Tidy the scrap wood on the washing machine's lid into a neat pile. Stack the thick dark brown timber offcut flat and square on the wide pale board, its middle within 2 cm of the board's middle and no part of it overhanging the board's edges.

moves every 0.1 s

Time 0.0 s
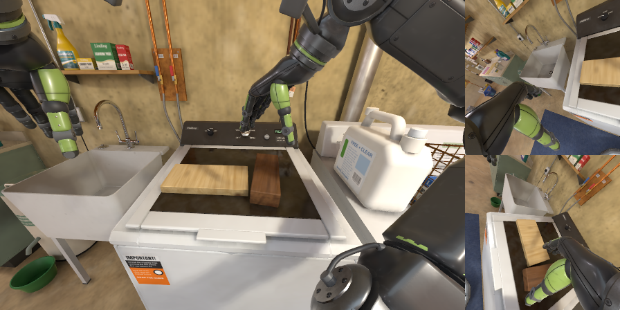C526 R513526332499600501434499575096t515488623i521606624m504606625r487607622l472604602e591519299 L433523310500600500567500426096t515512623i521394624m504394625r487393622l472396602e412503229

R499501499 L499501499
Rt500499499i500502499
Rt500492497i500509496m500505498r500503499
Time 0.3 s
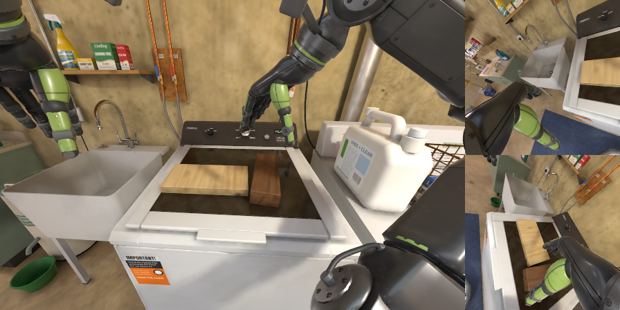C526 R513526332499600501434499575096t515488623i521606624m504606625r487607622l472604602e591519299 L433523310500600500567500426096t515512623i521394624m504394625r487393622l472396602e412503229

Rt498485492i500518490m500512493r500509495l499505497
Rt500480487i500521485m500520486r500516490l499511492
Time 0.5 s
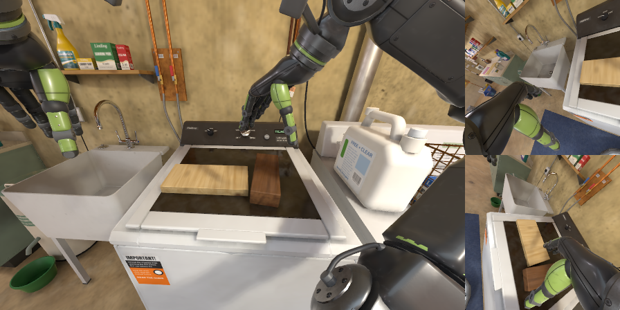C526 R512526332499600501434499575096t515481620i521611622m504611623r487610620l472605602e591519299 L433523310500600500567500426096t515512623i521394624m504394625r487393622l472396602e412503229

Rt501483487i500517487m500515488r500517488l498518484
Rt499489491i500510490m500510492l499514487
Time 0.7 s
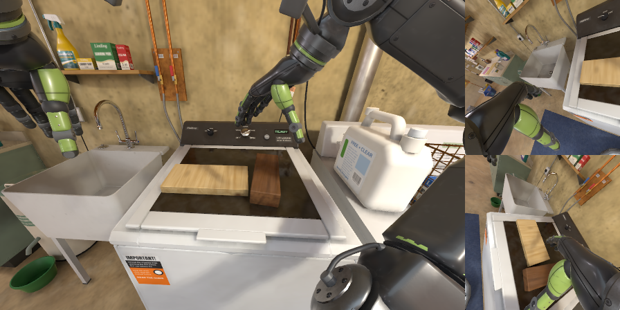C526 R512526332499600501434499575096t515469612i521624613m504624614r487621613l471615595e591519299 L433523310500600500567500426096t515512623i521394624m504394625r487393622l472396602e412503229

Rt500494494i500505494m500507494r500507494
Rr500506495l499504495
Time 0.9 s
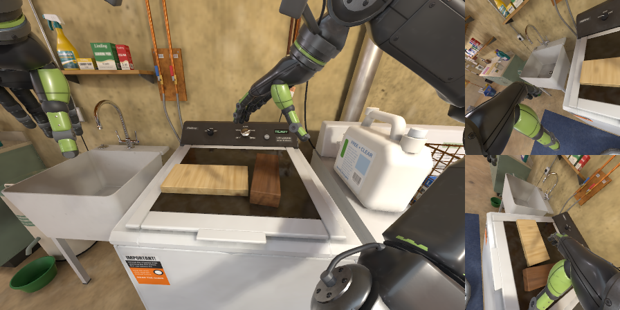C526 R512526332499600501434499575096t514464608i521629608m504627611r487627608l470622587e591519299 L433523310500600500567500426096t515512623i521394624m504394625r487393622l472396602e412503229

Ri500501499l499503496
R500501500r500503497
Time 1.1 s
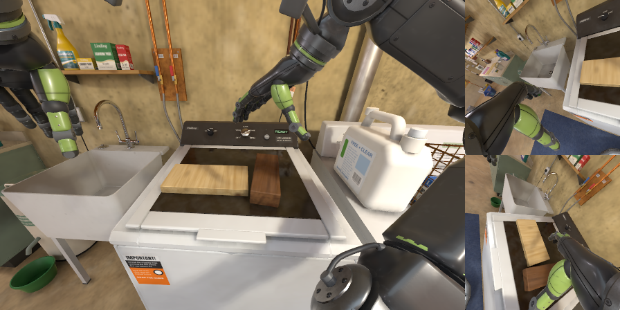C526 R512526332499600501434499575096t515463606i521629607m504630608r487630606l470623586e591519299 L433523310500600500567500426096t515512623i521394624m504394625r487393622l472396602e412503229

R501503505500497500500
R503506513500494500500e501506506
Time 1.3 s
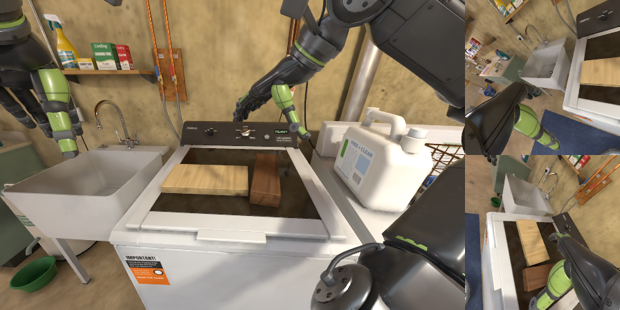C526 R513526333499600501433499574096t515463606i521630607m504631608r487631604l470623586e592520300 L433523310500600500567500426096t515512623i521394624m504394625r487393622l472396602e412503229

R506510523500490499500e502510509
R509515531500487499500e503515514
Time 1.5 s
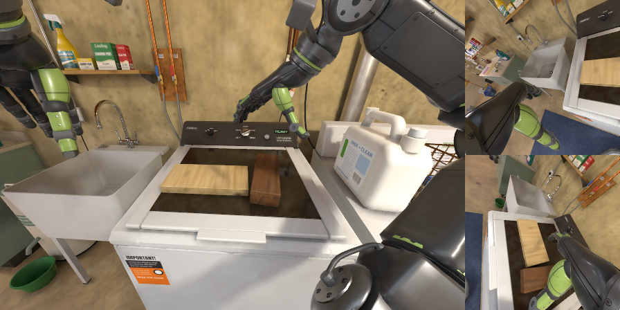C526 R514528338500600501428499569096t515463606i521630607m504631608r487631604l470623585e592522302 L433523310500600500567500426096t515512623i521394624m504394625r487393622l472396602e412503229

R511522538500484500500e503519518
R512528542501482500500e503522518
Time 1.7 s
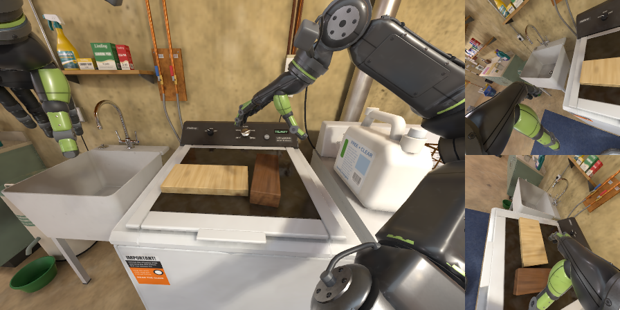C526 R517533346500600500420500560096t515463606i521630607m504631608r487631604l470623585e593527305 L433523310500600500567500426096t515512623i521394624m504394625r487393622l472396602e412503229

R512534544502482500500e501525520
R511538543503482499500e500525519
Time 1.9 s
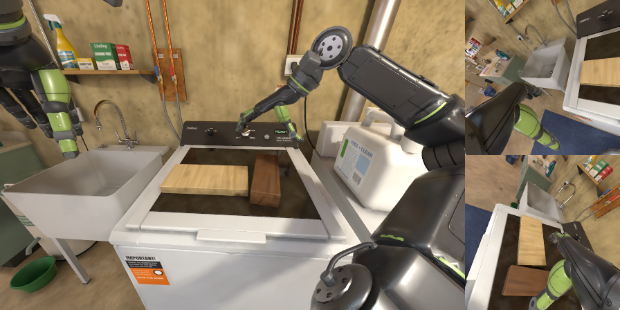C526 R519540355500600501413500549096t515463606i521630607m504631608r487631604l470623585e593533310 L433523310500600500567500426096t515512623i521394624m504394625r487393622l472396602e412503229

R509541539504482499500e500524516
R508541534504484500500e499522514
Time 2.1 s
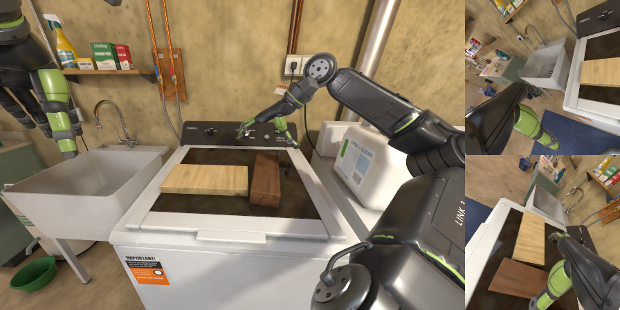C526 R522549364500600503407499536096t515463606i521630607m504631608r487631604l470623585e593538313 L433523310500600500567500426096t515512623i521394624m504394625r487393622l472396602e412503229

R506537527504487500500e499519511
R505529519503491499500e499515508
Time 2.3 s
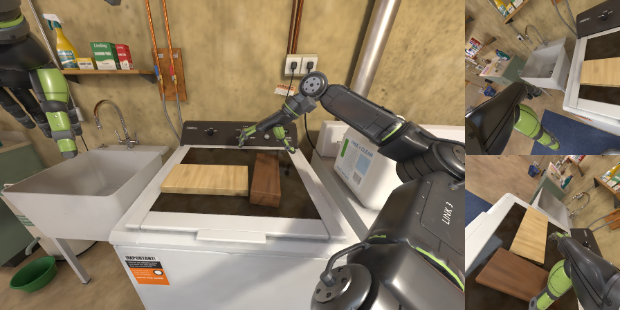C526 R523557371500600505404498527096t515463606i521630607m504631608r487631604l470623585e593543316 L433523310500600500567500426096t515512623i521394624m504394625r487393622l472396602e412503229

R503519511503494499500e499509505
R501510504
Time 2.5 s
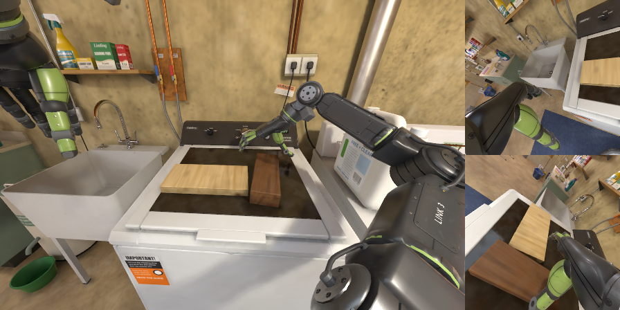C526 R524562374500600507402499522096t515463606i521630607m504631608r487631604l470623585e593545317 L432523310500600500567500426096t515512623i521394624m504394625r487393622l472396602e412503229

R500503500501499500500
hold
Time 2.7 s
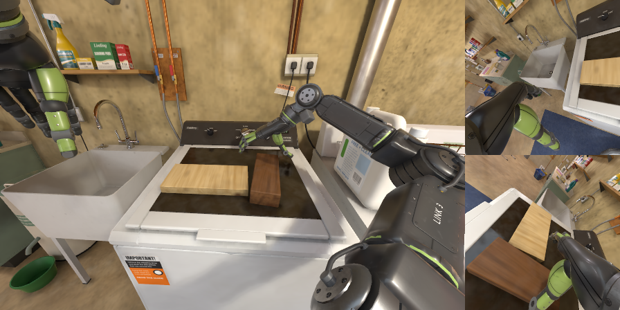C526 R524562374500600508402498521096t515463606i521630607m504631608r487631604l470623585e593546318 L432523310500600500567500426096t515512623i521394624m504394625r487393622l472396602e412503229

hold
hold
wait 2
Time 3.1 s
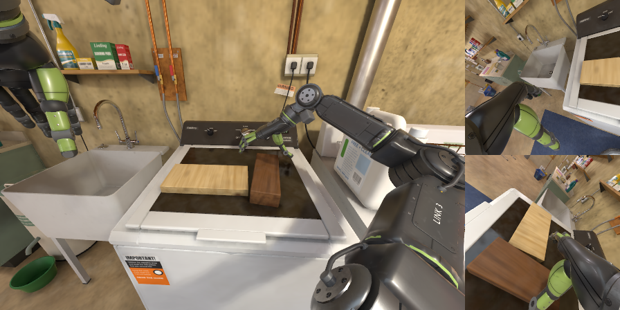C526 R524562374500600508402498521096t515463606i521630607m504631608r487631604l470623585e593546318 L432523310500600500567500426096t515512623i521394624m504394625r487393622l472396602e412503229

R499501497
hold
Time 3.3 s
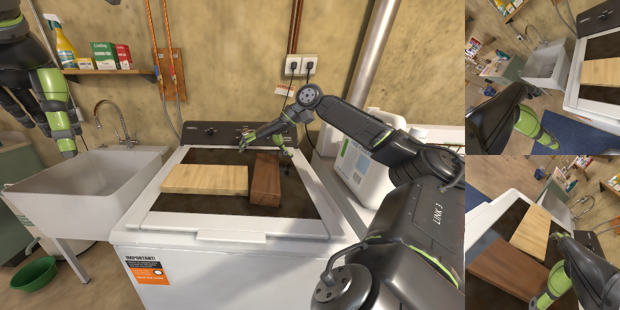C526 R524562374500600508402498521096t515463606i521630607m504631608r487631604l470623585e593546318 L432523310500600500567500426096t515512623i521394624m504394625r487393622l472396602e412503229

R500501497
hold
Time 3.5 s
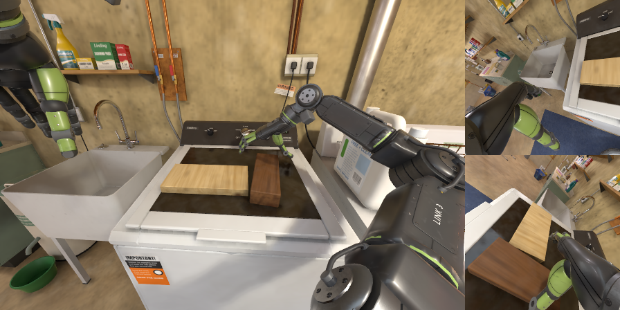C526 R524562374500600508402498521096t515463606i521630607m504631608r487631604l470623585e593546318 L433523310500600500567500426096t515512623i521394624m504394625r487393622l472396602e412503229

hold
R502510499t500505505i500494505m500495505r500495505l502495506
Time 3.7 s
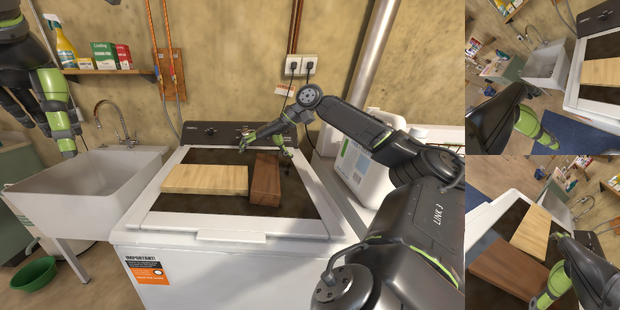C526 R524563374500600508402498521096t515463606i521630607m504631608r487631604l470623586e593546318 L433523310500600500567500426096t515512623i521394624m504394625r487393622l472396602e412503229

R504521499
R503528500m500495504r500495504l502495506e507506493
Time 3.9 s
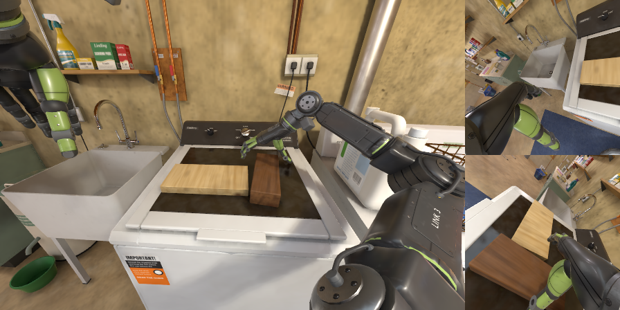C526 R524568374500600508402498521096t515467610i521625611m504627612r487627608l471618591e594550318 L433523310500600500567500426096t515512623i521394624m504394625r487393622l472396602e412503229

R502529500500501500500t500503502i500495504m500494504r500494505l501495505e507497490
R501526499t500503502i500495504m500494504r500494504l500495505e505496492
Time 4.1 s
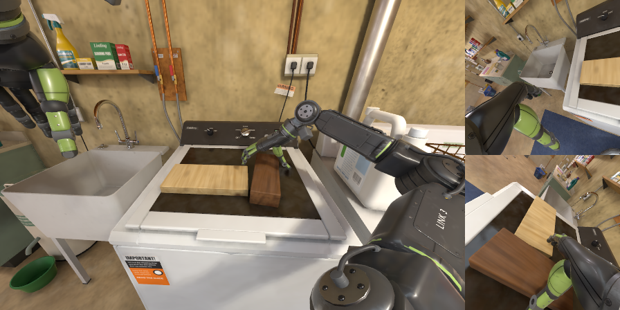C526 R525574374500600508402499522096t515469612i521623613m504624614r487624611l472616593e596549315 L433523310500600500567500426096t515512623i521394624m504394625r487393622l472396602e412503229

R500519499t500503502i500495504m500495504r500495504l500495504e503498495
R500510500500500500500t500503502i500495504m500496504r500494504l500495504e501498498
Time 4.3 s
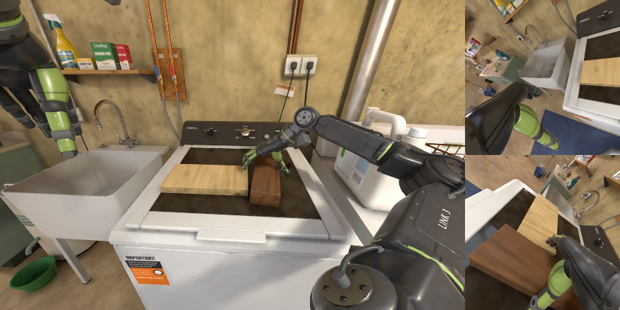C526 R525577375500600508402499522096t515471613i521619616m504620616r487621613l472612596e596549314 L432523310500600500567500426096t515512623i521394624m504394625r487393622l472396602e412503229

Rt500503502i500494503m500496503l500495503
Rt500503502i500494504m500495504r500495503l500495504
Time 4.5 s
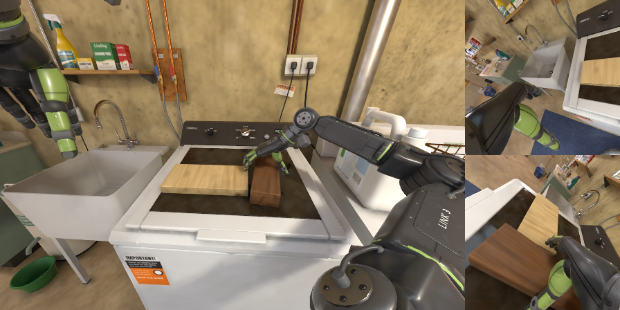C526 R525578375500600508402499522096t515473614i521616618m504618619r487617615l472609599e597548314 L433523310500600500567500426096t515512623i521394624m504394625r487393622l472396602e412503229

Rt500504503i500494504m500494504r500495503l500495504
Rt500505503m500495504r500496503l500495503
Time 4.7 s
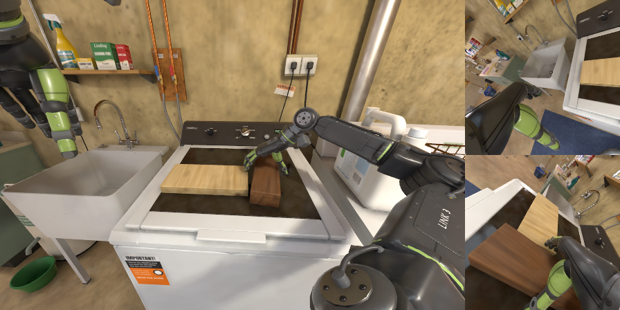C526 R525578375500600508402499522096t515476616i521613620m504614621r487614617l472607601e597548314 L433523310500600500567500426096t515512623i521394624m504394625r487393622l472396602e412503229

Rt500505503i500494503m500494503r500496503l500495503
Rt500505503i500493504m500494503r500496503
